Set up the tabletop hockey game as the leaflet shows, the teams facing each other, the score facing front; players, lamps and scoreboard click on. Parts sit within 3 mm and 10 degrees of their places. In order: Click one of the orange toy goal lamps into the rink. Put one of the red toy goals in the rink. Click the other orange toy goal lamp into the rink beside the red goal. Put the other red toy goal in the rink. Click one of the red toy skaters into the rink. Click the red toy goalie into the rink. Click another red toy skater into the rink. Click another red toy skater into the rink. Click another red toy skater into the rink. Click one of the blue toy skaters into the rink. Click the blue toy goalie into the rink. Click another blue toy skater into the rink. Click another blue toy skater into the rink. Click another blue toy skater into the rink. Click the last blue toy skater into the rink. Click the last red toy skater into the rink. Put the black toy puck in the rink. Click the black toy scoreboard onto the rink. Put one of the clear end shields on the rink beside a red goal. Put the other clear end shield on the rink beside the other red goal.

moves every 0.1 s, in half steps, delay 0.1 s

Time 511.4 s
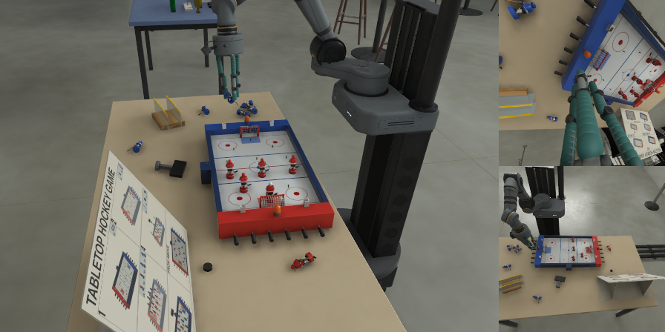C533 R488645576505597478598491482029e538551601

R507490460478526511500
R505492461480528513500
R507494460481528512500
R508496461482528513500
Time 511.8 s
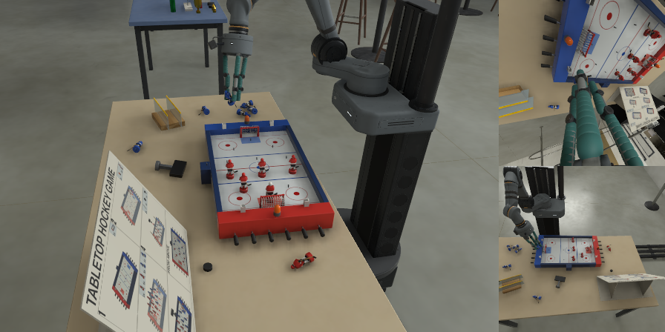C533 R489643567490593464593496464029e548547604

R505500461484530512500
R505502461487532512500
R505502461488532511500
R507504462491532512500
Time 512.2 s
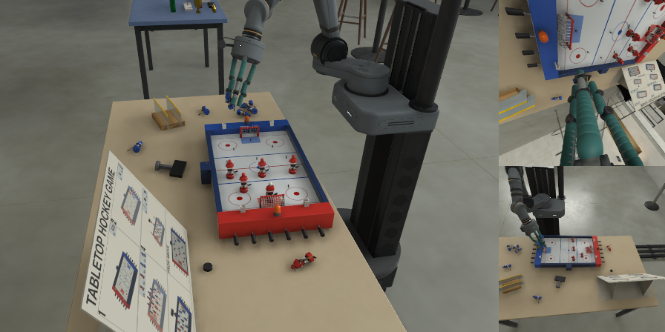C533 R490643559471586458582500443029e557545604

R508508464494532512500
R506510465496534511500
R505512466497534510500
R504516469498534511500
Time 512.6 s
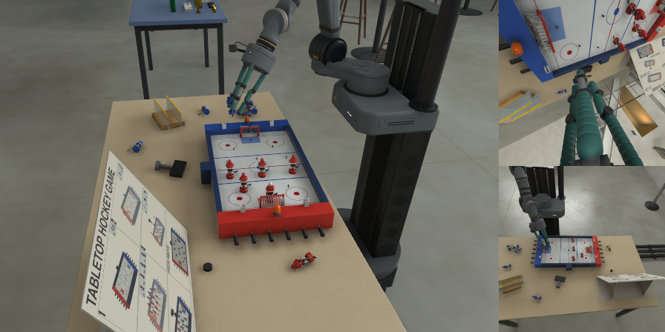C533 R491644551453581464565504424029e562544600

R504518469498534511500
R504518469501532512500
R504520472505532514500e488518424
R504524475510534513500e489526413
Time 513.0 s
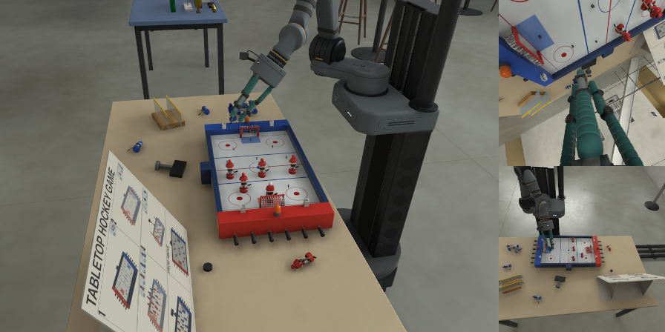C533 R492648544439576477544508410029e559545590

R504526479510534513500e494528402
R504530479511532512500e493534395
R504534482511532512500
R504542485508526511500
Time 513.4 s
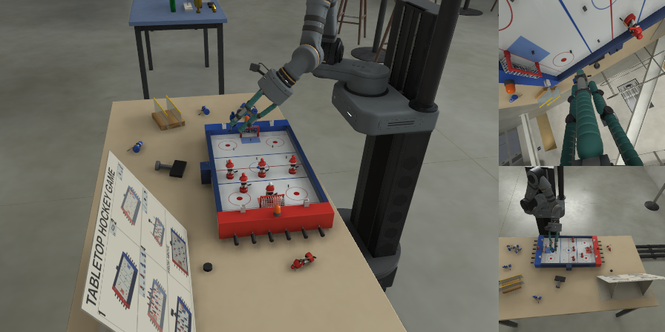C533 R493653539429571499519518403029e557551569

R503548488506520508500
R503552490504514505500
R502550493
R502534496
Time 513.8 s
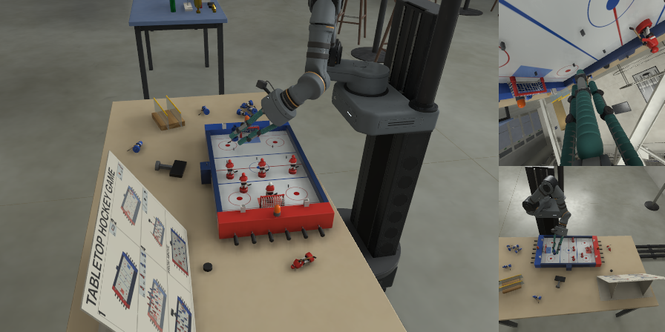C533 R493664536426566515501524403029e555562550

R502518499
hold
hold
hold
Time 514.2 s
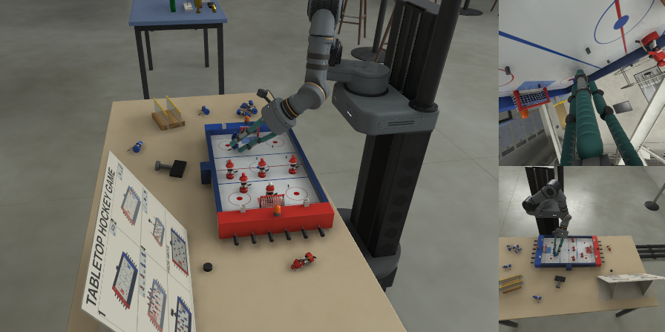C533 R493669536426566515501524403029e554566546

hold
R497500500
R494502499
R492502499502500499500
hold
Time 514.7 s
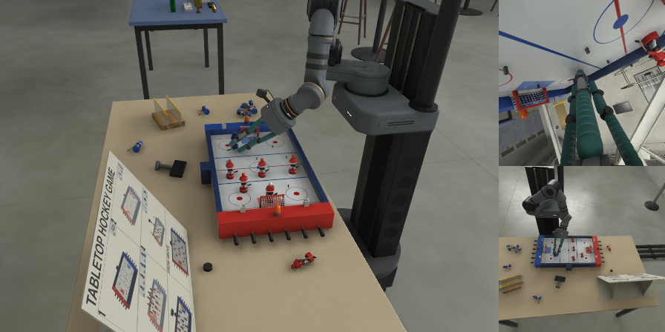C533 R493669536426566515501524403029e554566546

R499504498
R500508500
R500512500
R498512501
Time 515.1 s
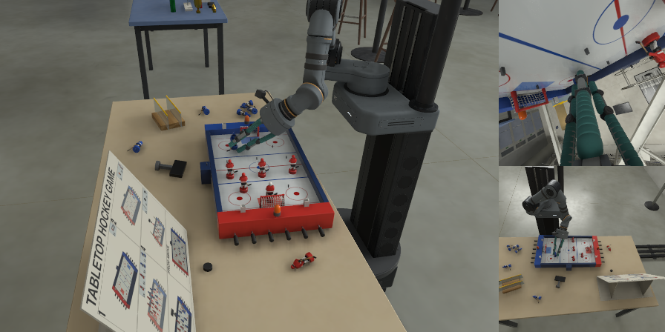C533 R493669535427566515501524403029e553566546

R498512501
R498512501
R498514501
R497514502
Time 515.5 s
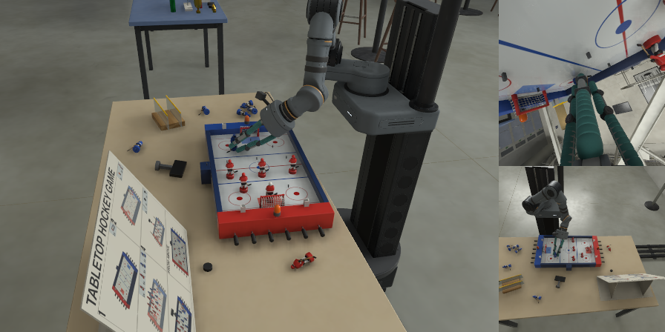C533 R493671535426566515502524403029e553567545

R497516502
R497516502
R496500501
R496500501
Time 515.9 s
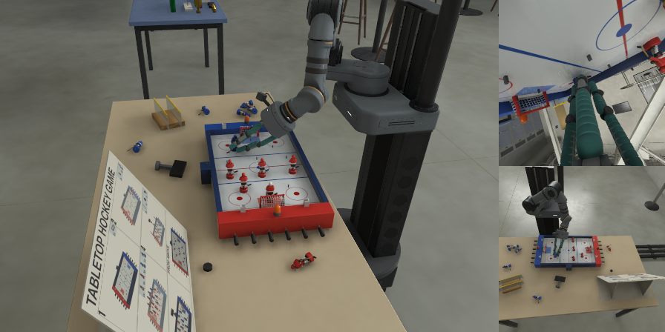C533 R493671535426565515502524403029e553568544

R497500500500500500500
hold
hold
hold
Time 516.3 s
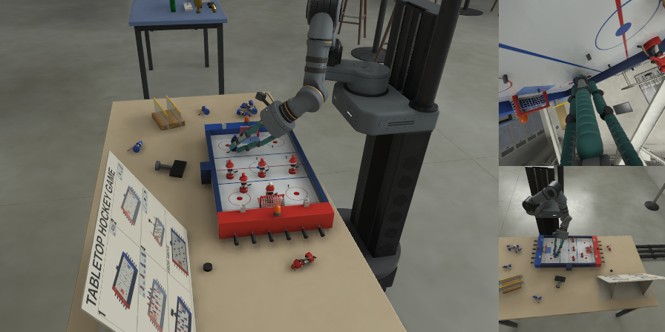C533 R493671535427566516501524403029e553567545

R497500502
R497498502
hold
hold
R496498501500500500500
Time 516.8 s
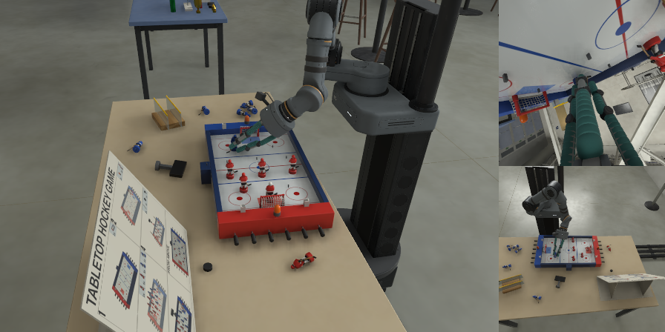C533 R493671535427566515502524403029e553567545

R494498502496498491500
R494496502491496484500
R494498502492496489500
R496500501498498497500
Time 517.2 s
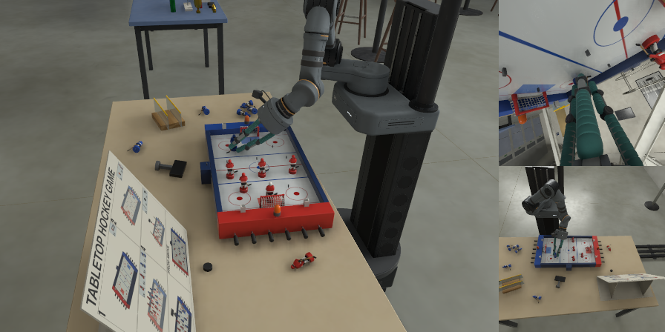C533 R492671535431572512504520402029e551564550

R497504500
R497506500
R497508500
R497508502
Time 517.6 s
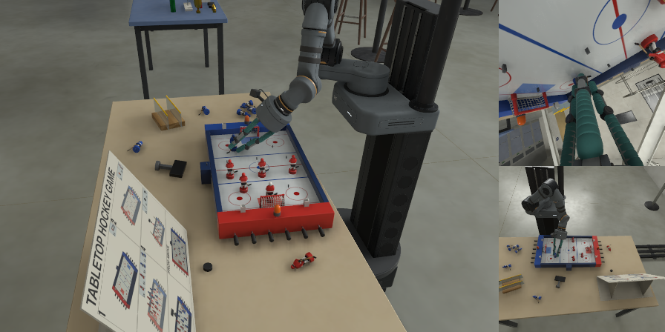C533 R492671535432573510505519402029e551563551

R497510502
R497512502
R496514501
R496518501
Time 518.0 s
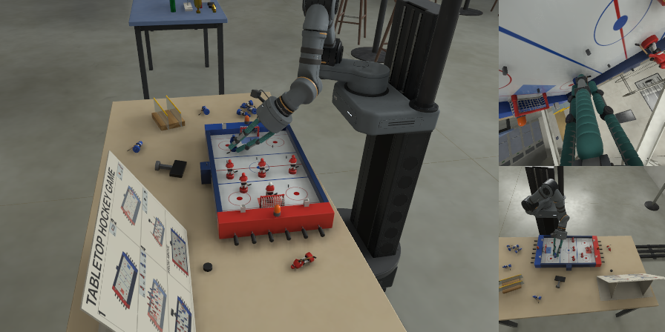C533 R492671535432572510505519402029e551564551

R496522501
R496502498500500500500
R497502500500500497500
hold
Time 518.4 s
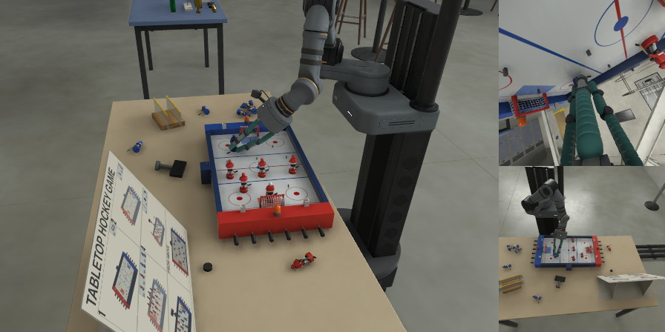C533 R493671536431572510505519402029e551564550

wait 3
R496502501
R496500501
hold
hold
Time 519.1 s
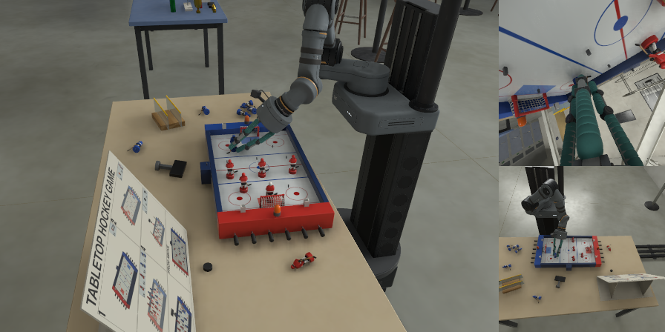C533 R493671536432573510506519402029e551564551

R500500500500500500500
hold
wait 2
R498500501500500500510
hold
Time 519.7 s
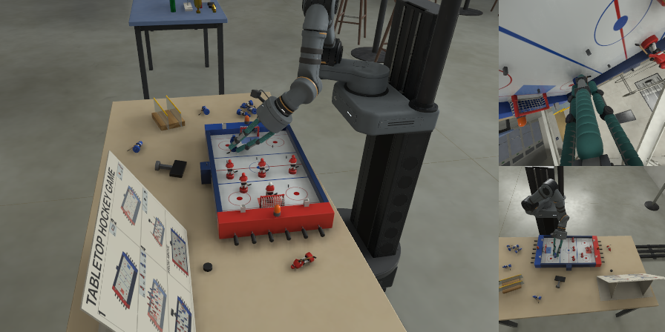C533 R493671536432572510506519402029e551564551

hold
R500502500
R506496498
R517480500500500497500
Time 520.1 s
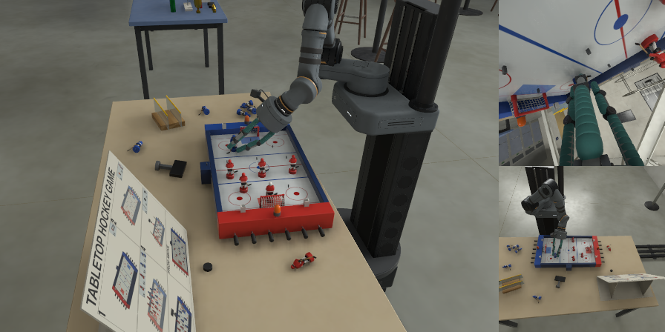C533 R492671536432572510506519402039e551564551

R527466502502498496492
R528460507505490496500
R522462513506482495500
R514466522508476494500
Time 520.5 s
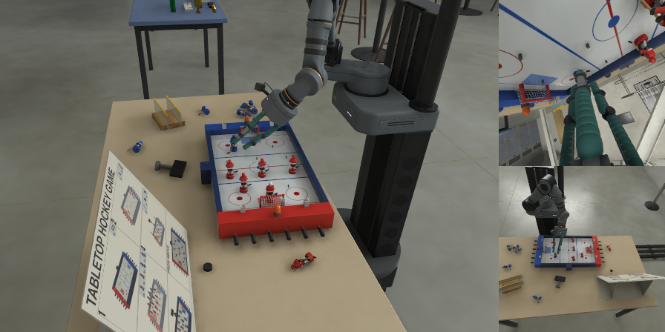C533 R497665536433574509509520402034e555558555

R509472528511470492500
R508476531511468492500e511476577
R505480534511468492500e510484580
R503484538511466492500e509482578
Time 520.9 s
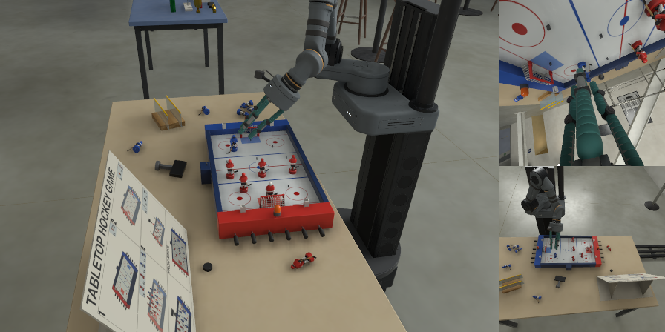C533 R500658541436577500531526408034e558551570

R502486539511466492500e509482576
R500488540510466493500e510484573
R500490540511466494500e513486568
R499492541509466496500
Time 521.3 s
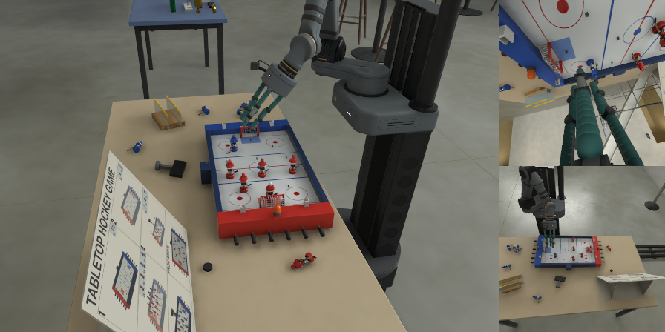C533 R501655550443581491555530422034e560547587

R499492541508466497500
R500494543508464497500
R499494541506464498500
R499496541506466498500
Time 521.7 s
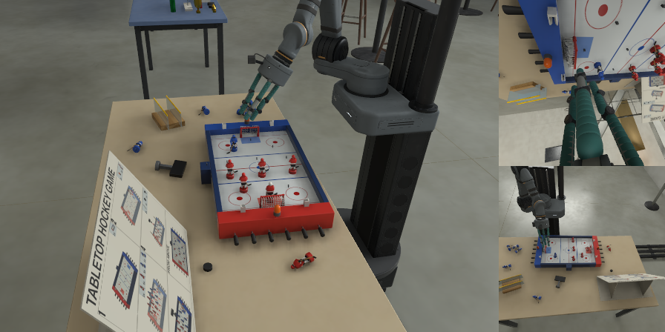C533 R501653559449584481574532441034e564545599

R500496543506466498500
R499496541506464501500
R499498541506464501500
R498498544504464502500
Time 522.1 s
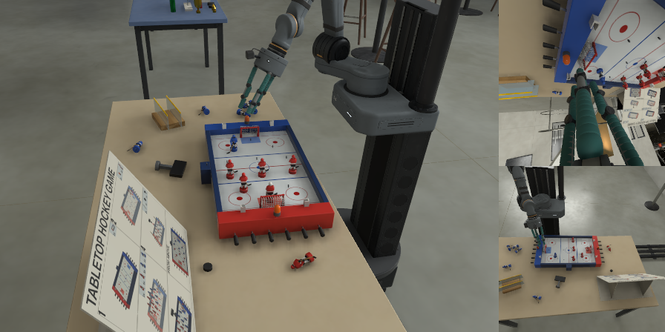C533 R501652568456585472588533465034e567544607

R497500542504464502500e496508538
R497500542501464502500e492512539
R501498544501466502500
R497498542501466504500
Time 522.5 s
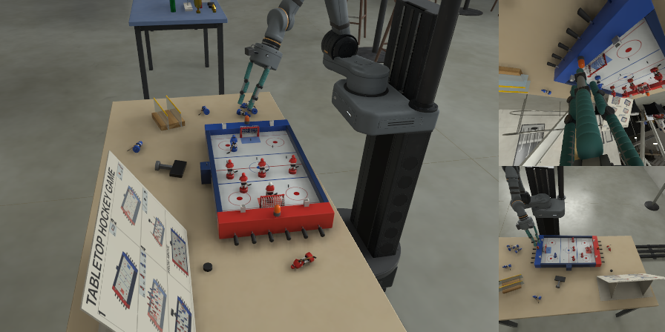C533 R501652577465586463593534491034e566545615

R496502541499464506500
R497502542499464506500
R498500544498464507500
R497502542498466507500
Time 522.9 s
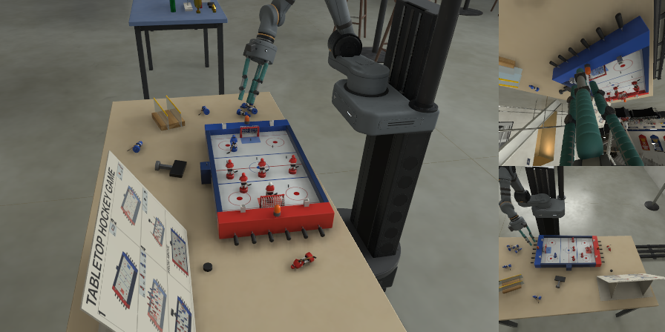C533 R501652587473585455591538516034e563548621

R497504542498466507500
R499504541496466508500
R499504541494466509500
R497504542494466509500
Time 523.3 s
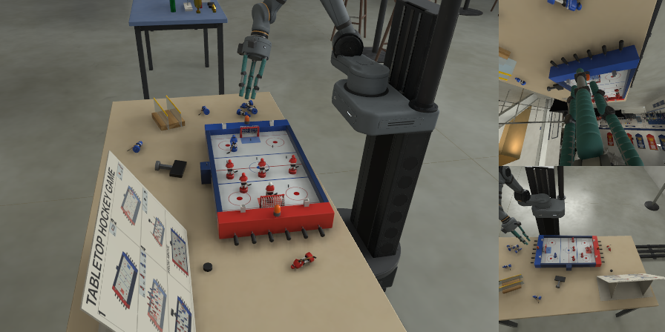C533 R501653596482583447582543538034e558552628

R497504542494466509500
R496506541493466510500
R497508542491466512500
R498508544491468512500
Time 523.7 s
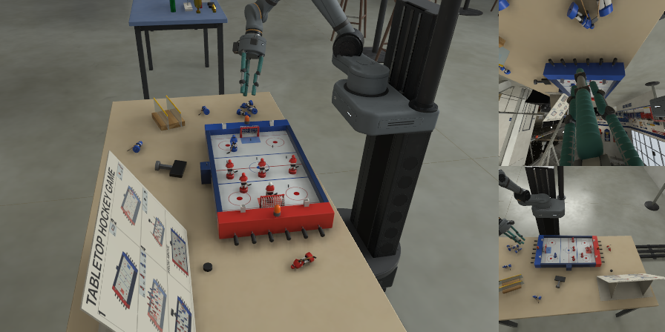C533 R501654605491579439566551556034e552558636

R499508541491468512500
R497508540491468512500
R497510540490468513500
R499512541490470513500
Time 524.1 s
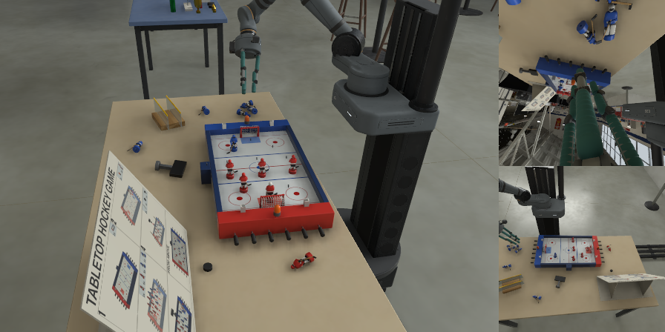C533 R501655615500574433545560566034e545566645

R499514541487470512500
R497514540485470514500
R498518537486470515500
R498520534486472515500
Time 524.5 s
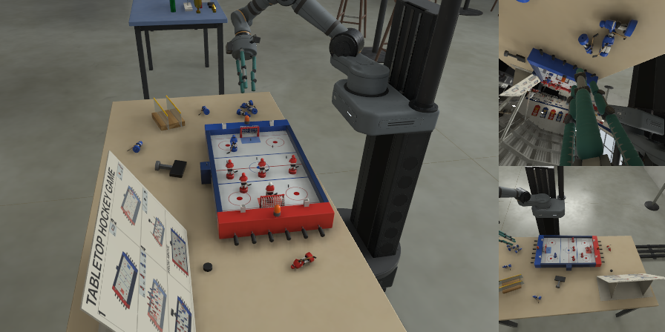C533 R501658624509568427523570568034e538577653

R500522533484472515500
R500526530484472515500
R501532524485472514500
R502536519487474512500
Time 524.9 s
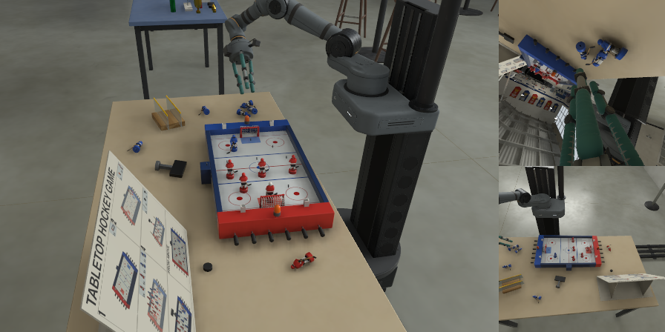C533 R501663631518561422499579561034e531590659

R502536513488480511500
R503530508493488508500
R502520503496492505500
hold
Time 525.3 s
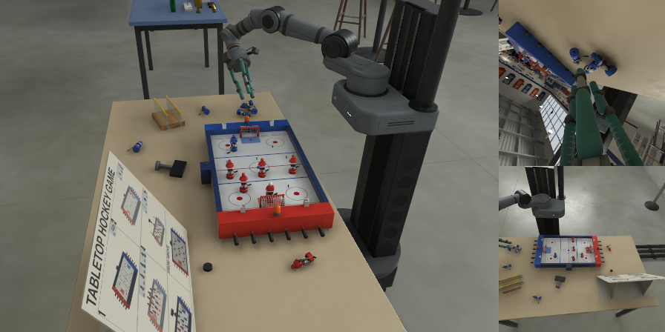C533 R502670634525556421484583553034e527603661

hold
R500500500
hold
R502504499
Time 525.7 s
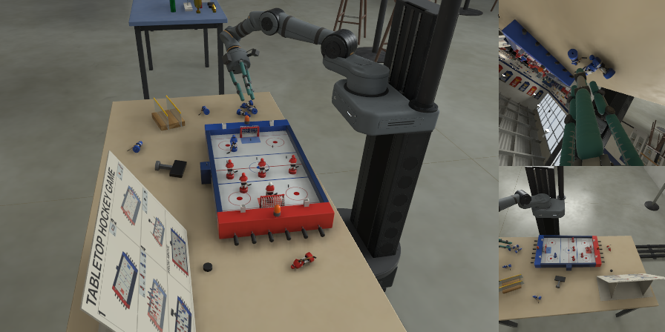C533 R502671634526556421482583553034e526605661

R506514495502498499500
R511522492
R510528487500498500500
R509530488
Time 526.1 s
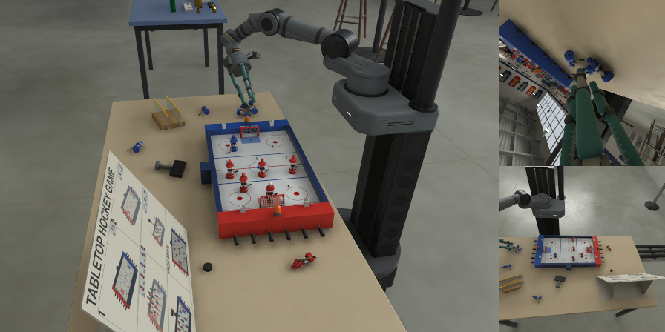C533 R504674633527556422482583553034e526605661

R504526489
R503518490
R504510492
R504506495500500500490e504502499
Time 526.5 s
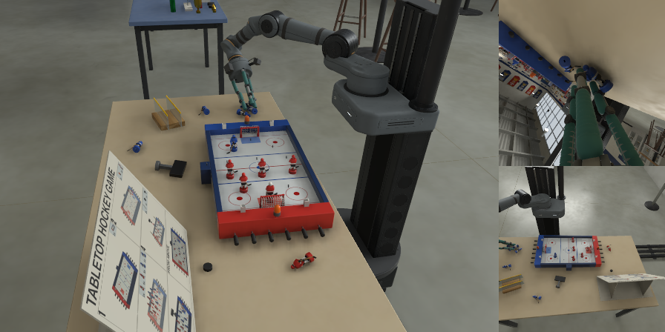C533 R505679630527556422482583553034e526607660

Re506506501
R502502499
hold
hold
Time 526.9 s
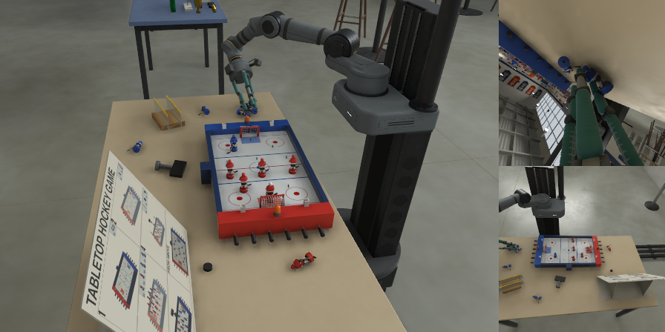C533 R505680630527556421482583552034e526607660

hold
hold
hold
R500494500
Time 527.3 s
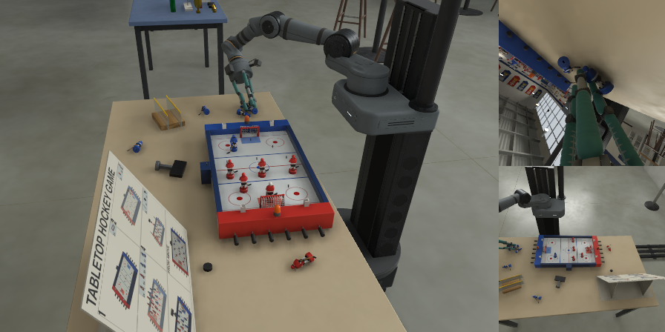C533 R505680630527556422482583553029e526607660

R500478500501500502505
R500468500
R500468500
R500478500
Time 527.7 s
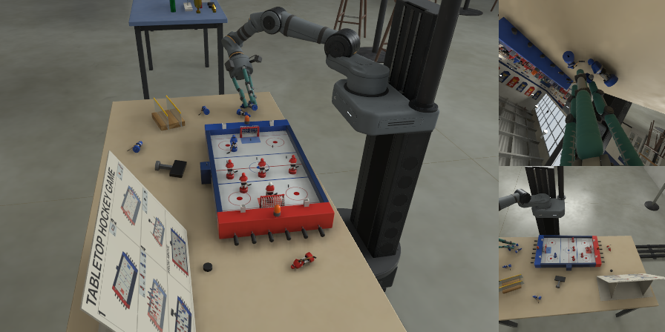C533 R505675630527557422481582553029e527603660

R499490498
R499496498499500498500
hold
hold
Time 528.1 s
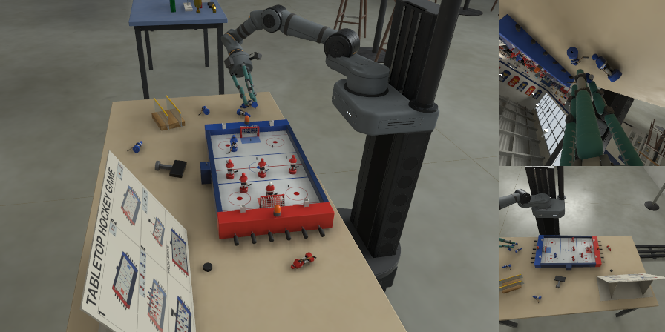C533 R505673630527556422482583553029e527601659

hold
R502462496
R503424490503500500500
R502410483511500504500
R503414478516502505500
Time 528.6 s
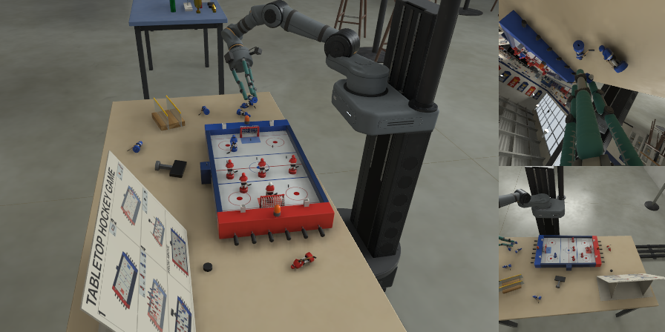C533 R505665629526557422481582554029e529594658

R501424474525504506500
R500432470530504510500e555406446
R502438463533504510500e563416440
R503442458533506510500e562420436
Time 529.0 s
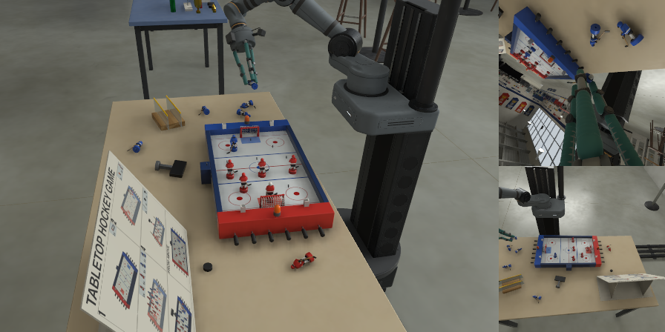C533 R505648624521572434479569569029e539573648

R501448454534506512500e561428434
R500454450534506512500
R502458446534506512500
R503462440534506512500
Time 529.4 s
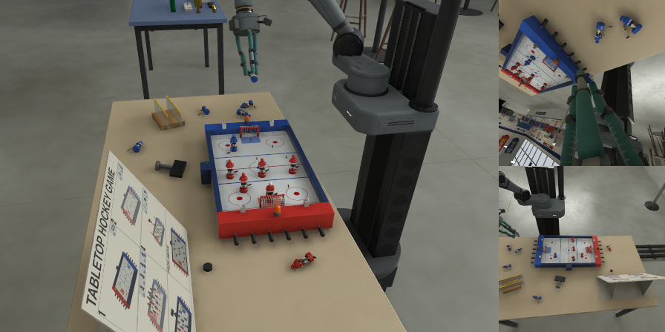C533 R505637614512588455478547586029e552557633

R503470438534506509500
R503476435534506509500
R503482435536506511500
R502486433534506512500
